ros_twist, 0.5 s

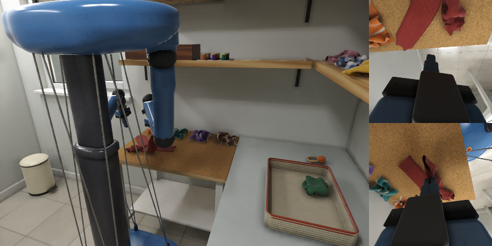R 363 -13 927, 13 -4 -99, -94 31 -13, 4. L 445 252 928, 13 -4 -99, -94 31 -14, 0. Base. Camera -753 -609 1460, 88 32 -35, 34 -94 -2

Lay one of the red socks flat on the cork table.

right_twist: {linear: {x: 0.000, y: 0.000, z: 0.000}, angular: {x: 0.00, y: 0.00, z: 0.00}}
right_gripper: {position: 0.006}
left_twist: {linear: {x: -0.035, y: -0.022, z: -0.027}, angular: {x: 0.01, y: 0.07, z: 0.11}}
left_gripper: {position: 0.017}
cmd_vel: {linear: {x: 0.000, y: 0.000}, angular: {z: 0.000}}
